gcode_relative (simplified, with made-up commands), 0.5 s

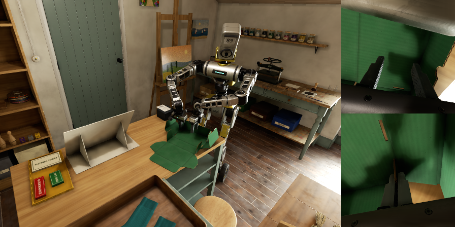R 469 -123 49, -26 2 -97, -6 -100 0, 3. L 486 2 68, 0 -2 -100, -100 5 0, 50. Base. Camera 1580 475 845, -74 -46 -48, -55 84 4

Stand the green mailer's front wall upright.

T1 G91 G1 X0.0 Y0.0 Z0.0 A0.0 B0.0 C0.0 S4.7
T2 G91 G1 X-60.2 Y-5.0 Z37.6 A0.1 B-0.1 C-0.5 S70.1
